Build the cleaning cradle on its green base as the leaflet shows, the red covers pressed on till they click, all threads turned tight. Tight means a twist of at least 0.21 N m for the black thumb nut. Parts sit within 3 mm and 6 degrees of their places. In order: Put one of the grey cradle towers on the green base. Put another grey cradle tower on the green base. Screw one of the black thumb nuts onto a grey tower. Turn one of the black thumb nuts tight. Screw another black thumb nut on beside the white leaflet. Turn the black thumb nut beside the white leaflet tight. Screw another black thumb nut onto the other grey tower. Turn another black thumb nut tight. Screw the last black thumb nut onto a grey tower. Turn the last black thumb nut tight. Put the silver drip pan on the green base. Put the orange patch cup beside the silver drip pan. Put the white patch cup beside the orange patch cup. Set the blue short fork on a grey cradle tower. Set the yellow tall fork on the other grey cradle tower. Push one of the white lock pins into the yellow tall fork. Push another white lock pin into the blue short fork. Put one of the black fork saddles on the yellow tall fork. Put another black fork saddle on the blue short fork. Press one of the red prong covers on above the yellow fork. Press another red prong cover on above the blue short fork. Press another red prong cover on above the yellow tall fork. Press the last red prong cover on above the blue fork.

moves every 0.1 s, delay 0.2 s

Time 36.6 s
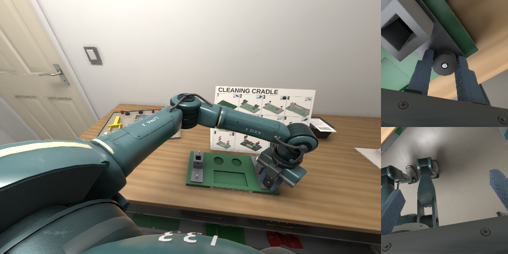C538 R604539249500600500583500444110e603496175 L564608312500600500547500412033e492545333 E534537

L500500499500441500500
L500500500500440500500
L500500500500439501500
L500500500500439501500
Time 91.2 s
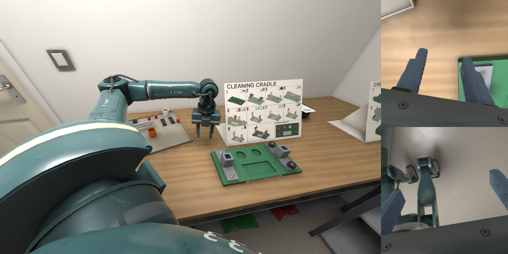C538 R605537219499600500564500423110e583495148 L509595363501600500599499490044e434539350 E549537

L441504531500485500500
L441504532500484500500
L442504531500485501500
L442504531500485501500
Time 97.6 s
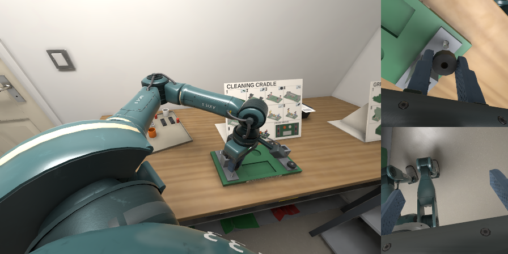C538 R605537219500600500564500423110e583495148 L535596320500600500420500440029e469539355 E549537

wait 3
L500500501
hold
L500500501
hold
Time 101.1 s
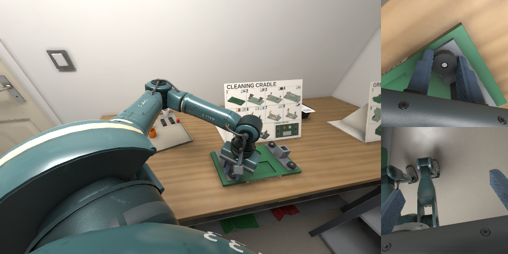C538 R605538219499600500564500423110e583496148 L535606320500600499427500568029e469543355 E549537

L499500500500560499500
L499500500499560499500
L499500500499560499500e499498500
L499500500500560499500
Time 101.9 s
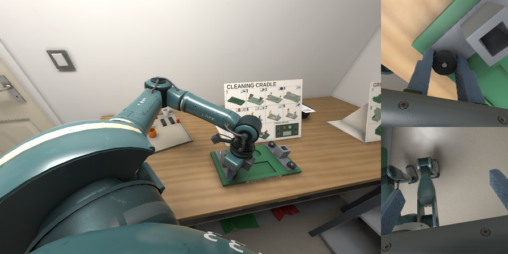C538 R605538219500600500564500423110e583496148 L535606320501600499580500560029e469541355 E549537

L500500501501560499500
L500500501501560499500
L500500501500560499500
Re499500500 L500500500500560499500e500496500
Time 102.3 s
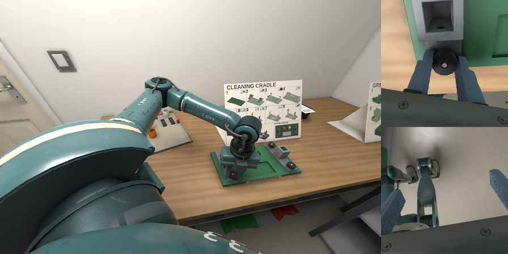C538 R605538219500600500564500423110e583496148 L535607320500600499597500477029e469541355 E549537

L500500500500560499500
L500500500500553499510
L500500500500513500500
L500500500500468500500
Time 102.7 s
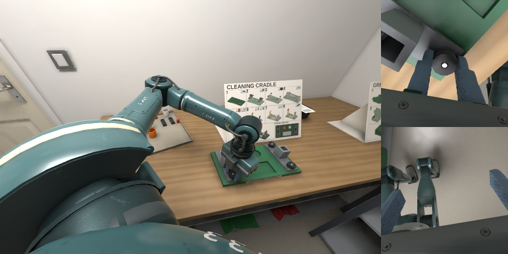C538 R605538219499600500564500423110e583496148 L535607320500600499545499411029e470540355 E549537

L500500500500445500500e501499499
L500500500500440500500
L500500500500439500500
L500500500500440501500
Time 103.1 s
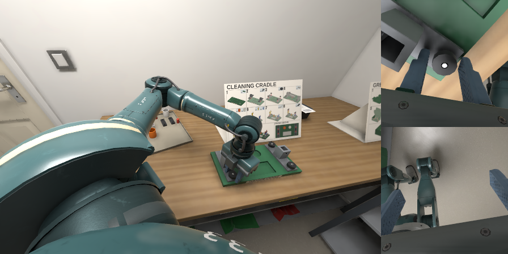C538 R605538219500600500564500423110e583495148 L535606320500600500563499423039e469540355 E549537

L500500500499440501500
L500500500500440500500e499499500
L500500500500440500500
L500500500500439500500
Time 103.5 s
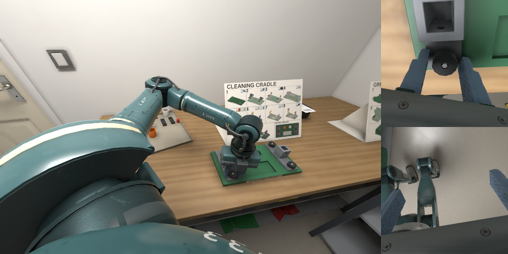C538 R605537219500600500564500423110e583495148 L535606320500600499600500500039e469541355 E549537

L500500500500439501500
L500500500500440501500e501501500
L500500500500439500500
L500500500500440500500
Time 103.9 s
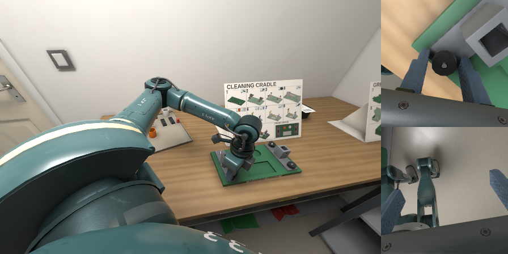C538 R605538219500600500564500423110e583495148 L535606320500600500565500576039e469541355 E549537

L500500500500439501500e501501500
L500500500500440501500
L500500500500440500500
L500500500500440500500e500499500
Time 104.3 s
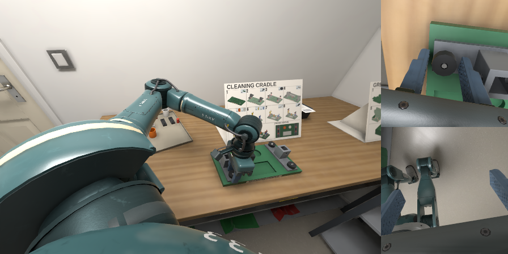C538 R605538219500600500564500423110e583495148 L535606320500600499483501599039e469542355 E549537

L500500500500440500500
L500500500500440501500
L500500500500440501500
L500500500500440501494
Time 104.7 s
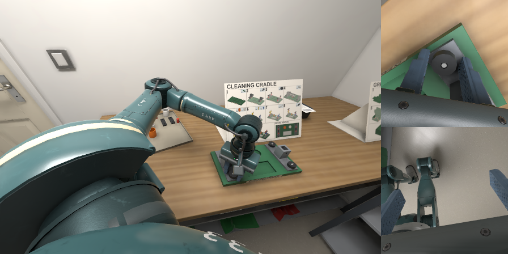C538 R605537219499600500564500423110e583495148 L535606320501600500414501550039e469542355 E549537

L500500500500440500500e499501500
L500500500500444500494
L500500500500464500500
L500500500499486500494
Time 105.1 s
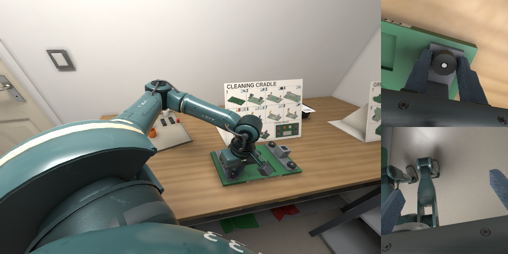C538 R605537219500600500564500423110e583495148 L535606320500600500406500466033e469543355 E549537

hold
L500500500500500500500
hold
hold
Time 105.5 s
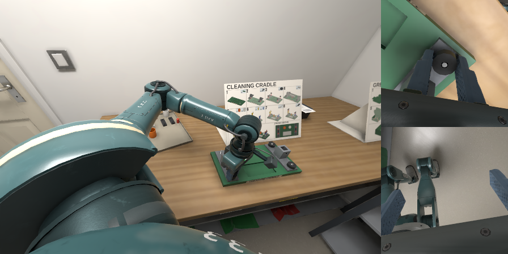C538 R605538219500600500564500423110e583495148 L535606320501600499421500438029e468544355 E549537

L500500500500524500500
L500501500500548500500e501498500
L500501500500559500500
L500501500500561499500
L500501500500560499500e501496500
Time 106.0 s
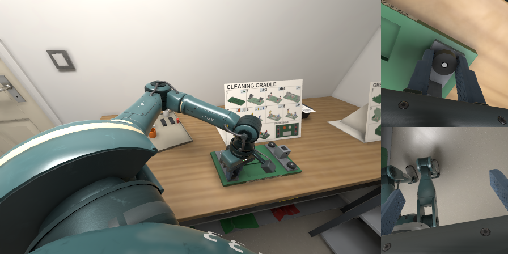C538 R605538219500600500564500423110e583495148 L535607320501600499406500467029e469544355 E549537

L500501500500561499500
L500500500500560499500
L500500500500561499500
L499501500500560499500
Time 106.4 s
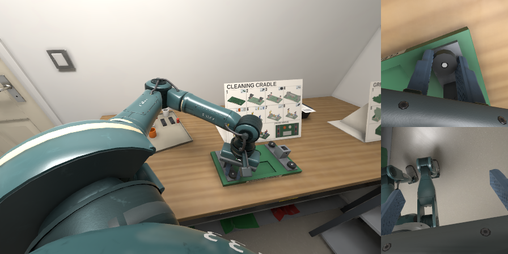C538 R605537219499600500564500423110e583495148 L535606320500600499414500551029e469542355 E549537

L499501500500560499500e500496500
L499501500500561499500
L499501500500561499500
L499500500500560499500
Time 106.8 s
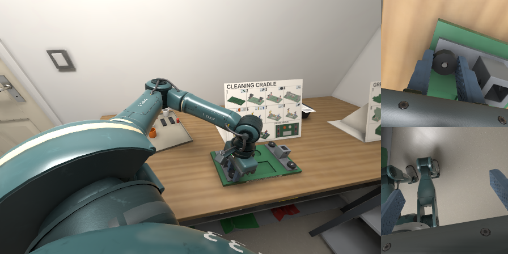C538 R605537219500600500564500423110e583495148 L535606320500600500484500599029e469542355 E549537

L499500500500560500500
L499500500500560500500e501498501
L499500501500560500500
L499500501500560500500
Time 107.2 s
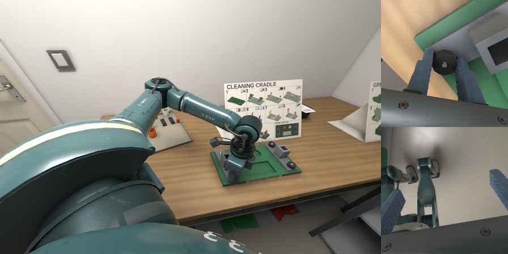C538 R605538219499600500564500423110e583495148 L535606320501600500565500576029e469541355 E549537

L500500501500561499500e500497499
L500500501500561499500
L500500501500560499500
L500500501500560499500
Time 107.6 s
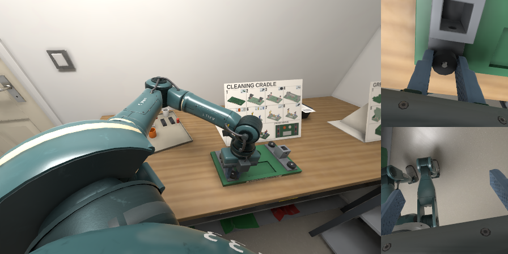C538 R605538219499600500564500423110e583495148 L535606320500600499600500498029e469540355 E549537

L500500501500560499500e499498500
L500500501500560499500
L500500501500553499510
L500500500500512499500e499498500
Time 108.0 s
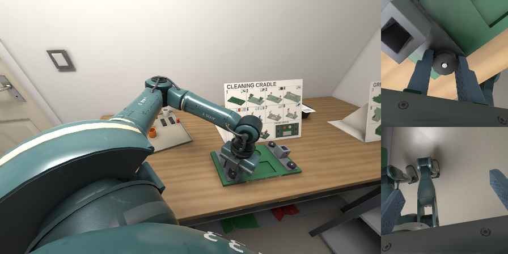C538 R605537219500600500564500423110e583495148 L535606320500600499563500423029e470540355 E549537

L500500500500467499500
L500500500500445500500
L500501500500440501500
L500500500500440501500e500501500
